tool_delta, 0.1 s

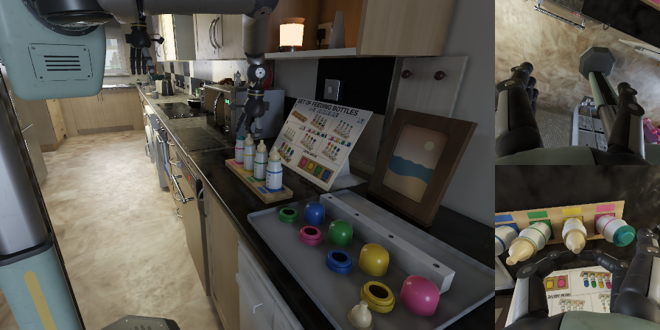R 15 261 944, -9 100 5, -41 -8 91, 0, tips 0 -11 128, 23 91 138, 0 7 129, -23 96 135. L -411 31 1103, 0 100 1, 63 1 -77, 126, tips 0 76 145, 23 -74 147, 0 -74 147, -23 -74 147. Base. Camera 1331, 0 37 93, 100 0 0

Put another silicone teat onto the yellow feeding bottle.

R500500500500500500507t500495500i500506496m500506501r500503497 L500500500 B500500500
